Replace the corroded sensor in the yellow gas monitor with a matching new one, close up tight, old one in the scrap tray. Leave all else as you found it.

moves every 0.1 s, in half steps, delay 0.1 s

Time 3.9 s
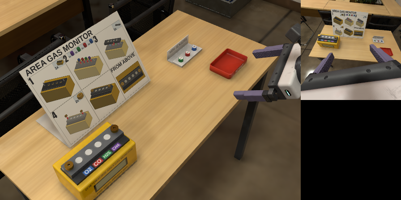C547 R549632386435555553548476584110e637675363

hold
B501498500
B503492500
B505484500
B508475500
B511469500
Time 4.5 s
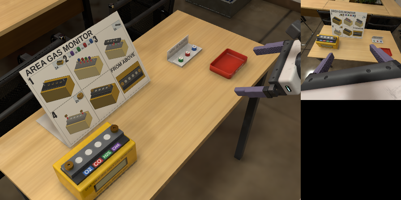C547 R551632390435555553548475584110e638675366

B513464500
B513461500
B513460500
B513462500
B512465500
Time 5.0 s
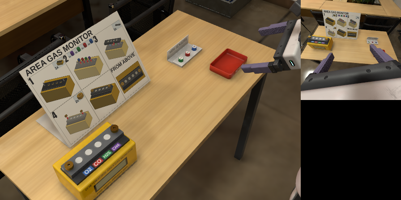C547 R558632409435555553548476584110e645675384

B510470500
B508476500
B506484500
B503492500
hold
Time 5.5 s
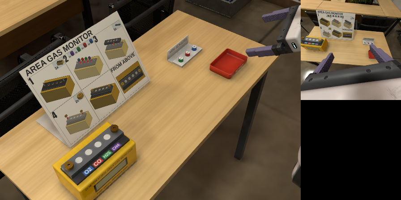C547 R563633422435555552548476584110e651675399

hold
hold
hold
R488508498487510506460
R474516496471522516460
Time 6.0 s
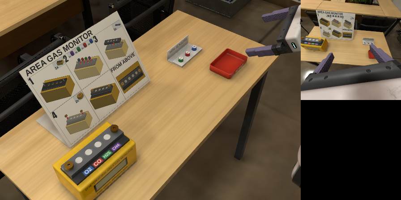C547 R563633422435555553548476584110e651675399

R453528493447540526460
R437536490430556536500e487452522
R427542487421568539500e480438527
R425544487419574538460e471440534
R425546487421578539460e462442535
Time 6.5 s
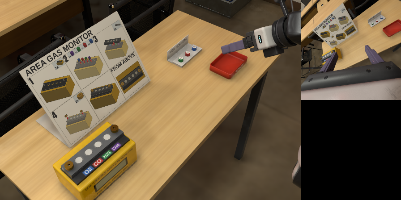C547 R548641419442566547580533550076e648665404

R425546487424582537470e454440535
R425544485426584535500e444444538
R425544485428588532500e442444538
R425544487431590530500e430448536
R425542487435594529500e424452535
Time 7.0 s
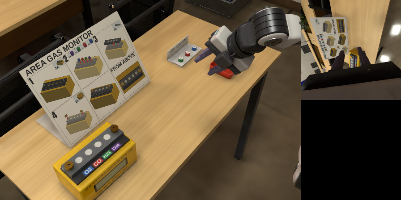C547 R529653416454580538566560455040e635650413

R425542487437596527500e422456531
R425544487440598523500e419460528
R425544485442600520500e415464526
R425542485445602518500e412472523
R425542487449606516500e410478519
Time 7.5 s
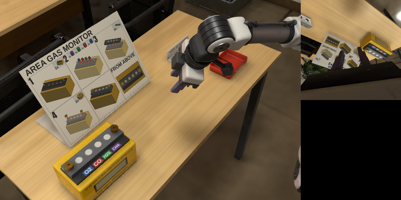C547 R509665412467590528487525404040e614639421

R427542487453608513500e409482514
R427542485456608509500e407486510
R425540485458610508500e406488506
R425542485463612506500e407494502
R427542485465612503500e408496496
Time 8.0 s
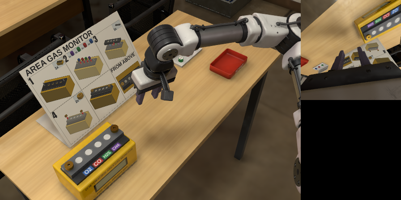C547 R490675408481597516410489457040e589634425

R427542487470612499500e406500492
R425540487472614498500e407502488
R427540485477612494500e407506484
R433538486479606493500e414508481
R447530490485584492500
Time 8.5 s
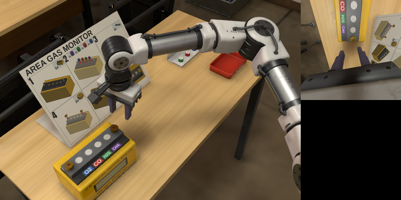C547 R471686404496600504417494556040e564634422

R464518495493556495500
R484508496496528497500
R496502499
hold
hold
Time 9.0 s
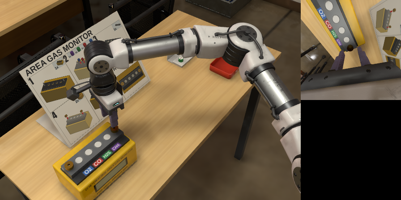C547 R465690403501600499442501581040e554636419

R504516501502504500500
R508532499502508500500
R510546502500510500500
R508548501500510502500e511514508
R506540501
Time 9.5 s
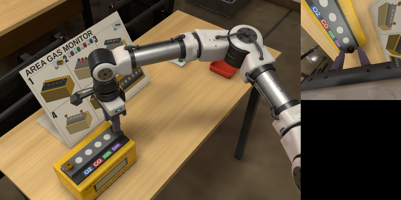C547 R467697403500600500446500584040e555638420

R502528500500502500472
R500516500
hold
hold
hold
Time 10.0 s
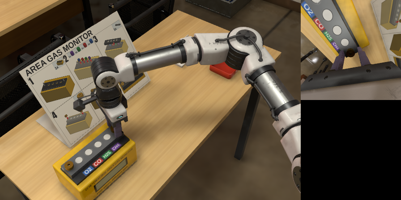C547 R467702403500600500448500585040e556641421

hold
hold
hold
R500500500500492500500
R500500500500452500500
R500500500502406500500e498510502
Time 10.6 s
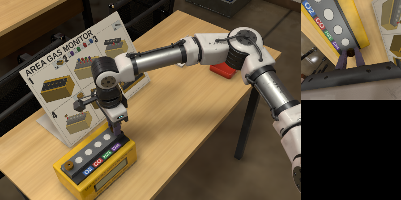C547 R467702403500600500443500582023e556641421

R500500502502382500500
R500500502502376500500e498512502
R500500500504376501500
R500500500504376501500
R500500500504376501500e498512502
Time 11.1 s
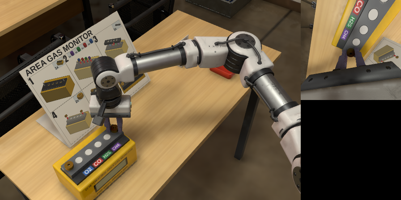C547 R467702403500600500400500502023e556644422

R500500500502376500500
R500500500502376500500e500510502
R500500500502376500500
R502500500502376500500e502510502
R502500502502376500500
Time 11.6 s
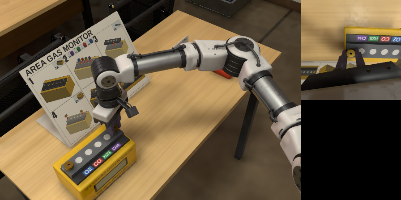C547 R467702403499600500465499407023e555648422

R502500502504376499500e498506500
R502500502504384499514
R500500500504426501508
R500500502502472500500
hold
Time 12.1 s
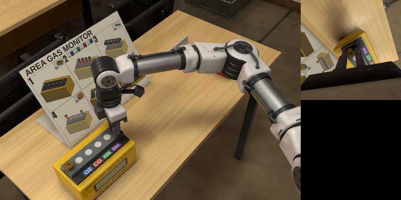C547 R467702403500600500550500413023e555651422

R502500502
hold
R500500500500508500500e502494500
R500500500500548500500e498486498
R500500500498594500500
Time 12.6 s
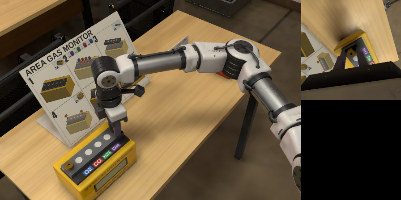C547 R467702403500600500545500411031e555651422

R500500498498620500500e498490498
R498498500498624502500
R500500500500624502500e504490501
R500502500498624500500e502486498
R500500500498624500500
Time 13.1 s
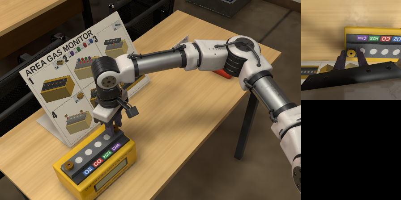C547 R467702403500600501444500417031e556648422

R500500500498624500500e500488498
R500498500498624502500
R500500500498624502500e500484498
R500500500498624502500
R500500500498624500500e499480496
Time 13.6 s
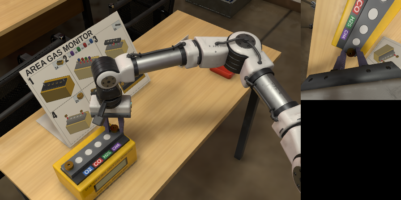C547 R467702403500600500401500514031e556645422

R500500500498622500500
R498500500498614502481
R500500500500574502500
R500500500500530500500
hold
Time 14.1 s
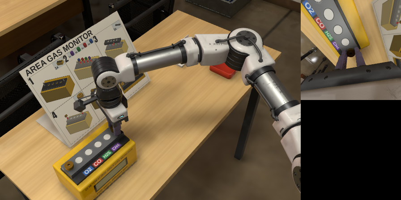C547 R467702403500600500448500585024e556642421

R500498500500492500500e498492498
R500498500500450500500
R500498500502406500500e500510502
R500498502502382500500
R500498500502378500500e498512502
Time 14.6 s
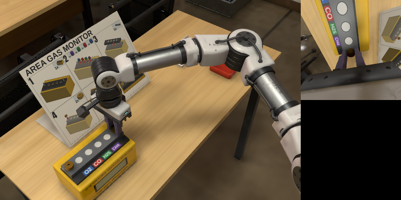C547 R467702403500600500417500555023e556642421

R500498500502376500500
R500498500504376501500e498510502
R500498500504376501500
R500500500502378500500e500510502
R500500500502378500500
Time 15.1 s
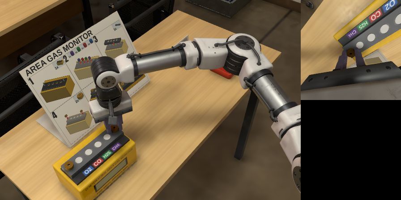C547 R467702403500600500414500450023e556646422

R500500500502376500500e502512502
R502500500502376500500
R502500500504378499500e498506500
R502500502504378499500
R502500502504376499500e498504500
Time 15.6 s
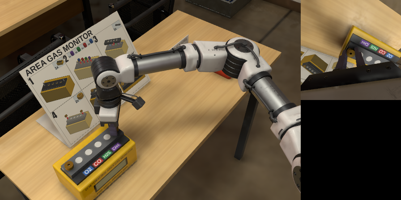C547 R467702403500600500506500400023e555650422

R502500502502376500500
R502500502504378501500e498502500
R502500502504378501500
R502500502504378501500e498502500
R502500502504378501500
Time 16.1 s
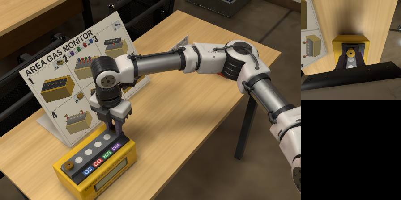C547 R467702403500600499592500461023e555652422

R502500502504376501500e498502500
R500500502502376500500
R500500502502378500500e500502500
R500500502502378500500
R502500502504376501500e504506503
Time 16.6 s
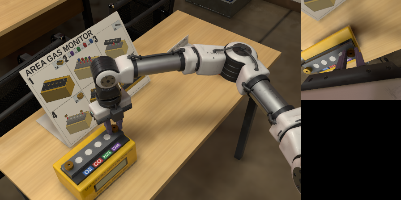C547 R467702403500600499576500565023e555653422

R500500502504376501500
R500500502502386500515e502500500
R500500502502426500508
hold
hold
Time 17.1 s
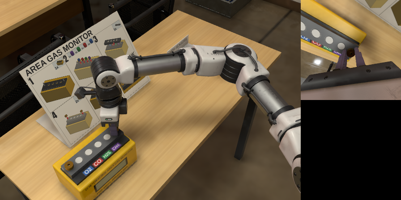C547 R467702403500600500498500600023e555654422

hold
R500500500500500500500
hold
hold
R500500498500550500500
R500500498498598500500e504494501
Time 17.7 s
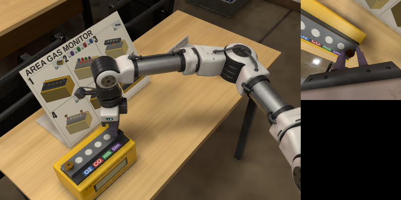C547 R467702403500600500501500600031e555654423

R500500500498620500500
R500498502498622500500e504494501
R500500500498624500500
R500500500500624500500e504494501
R500502498500624500500e504492501
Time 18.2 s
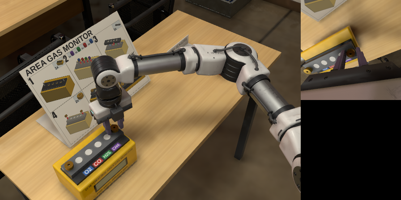C547 R467702403500600500589500546031e555654423

R500500500498622500500e504490501
R500500500498622502500
R500500500498622502500e502494500
R500500500498624500500e500488498
R500500500498624500500
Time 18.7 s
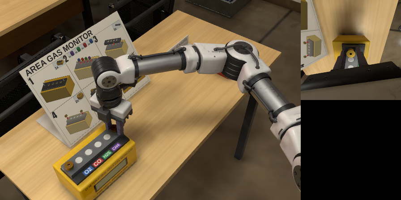C547 R467702403499600500581501442031e555652423

R498498500498622500500e498488498
R500500500498622502500
R500500500498624500500e504492501
R500500500498624500500
R500498500498622500500e500486498
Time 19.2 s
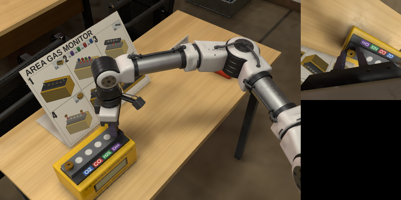C547 R467702403500600500483500401031e555649422

R500500500498622502500
R500500500498622502500e502484498
R500500500498622500500
R500500500498622500500e502486498
R500500500498624502500
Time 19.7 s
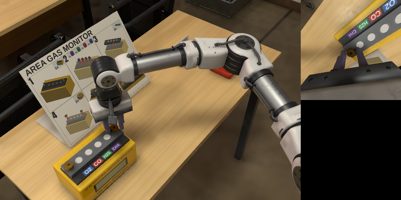C547 R467702403500600500405500470031e556646422

R500500500498624502500e502484498
R500500500498622500500
R500500500498622500500e499480496
R500500500498614500481
R500500500500574502500
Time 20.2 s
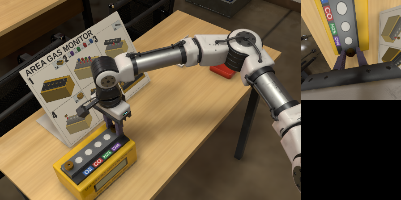C547 R467702403500600500430500572031e556642421

R500498500500530500500
hold
hold
R498500500
R498500500500490500500
